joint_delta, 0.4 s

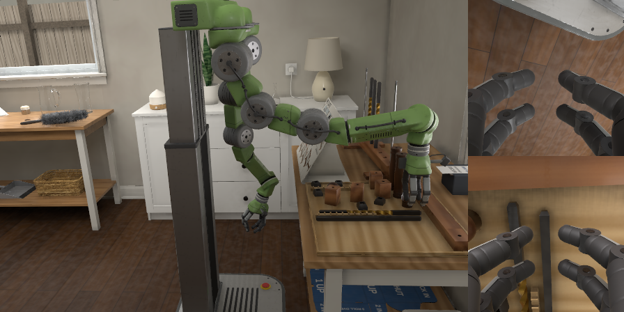R joints 5 26 34 40 138 123 -136, 628 -241 842, 1 1 -100, -2 -100 -1, 22, tips 18 -19 147, 18 19 147, -18 19 146, -18 -19 147. L joints 49 -18 9 51 144 67 144, 75 288 459, -36 -2 -93, -88 -33 34, 20, tips 18 18 146, 18 -18 146, -18 -18 146, -18 18 146. Torso joints 694. Base. Camera 215 -1469 1402, -11 94 -31, 99 10 -5

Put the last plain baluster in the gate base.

R506507493489502499489501i500500500m500500500r500500500 Lt500500500i500500500m500500500r500500500
